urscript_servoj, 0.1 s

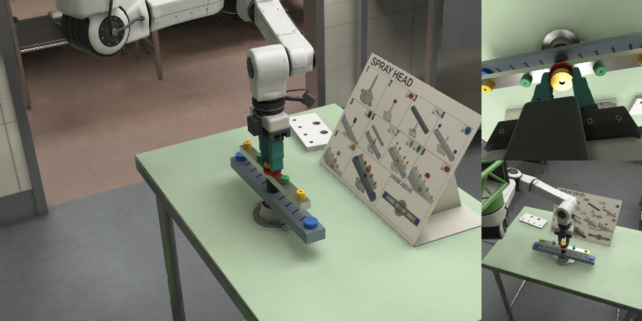R joints -20 90 103 118 -84 -78 81, 619 -219 141, 1 0 -100, -1 100 0, 33. Torso joints 493. Base. Camera -1 -1540 935, 34 81 -47, 91 -41 -6
servoj([-0.3551, 1.5767, 1.8041, 2.0593, -1.4594, -1.3630, 1.4201])
rq_move(166)
set_torso([0.493])
set_base([0.000, 0.000, 0.0000])

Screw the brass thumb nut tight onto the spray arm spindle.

servoj([-0.3483, 1.6007, 1.8218, 2.0596, -1.4728, -1.3333, 1.9134])
rq_move(192)
set_base([0.000, 0.000, -0.0001])
